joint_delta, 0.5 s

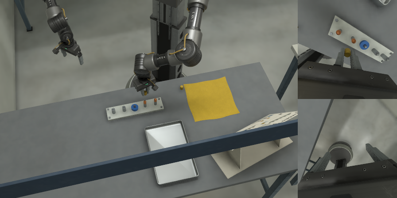R joints 74 36 -100 92 -71 -13 145, 504 -274 172, 0 0 -100, 0 -100 0, 110. L joints 68 23 -104 90 -67 -19 35, 465 178 111, -1 0 -100, 86 -50 -1, 19. Torso joints 945. Base. Camera 1358 783 1690, -46 -30 -84, -51 86 -3

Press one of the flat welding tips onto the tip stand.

R500500500501500500501500 L516327498161517617358481 B500500500
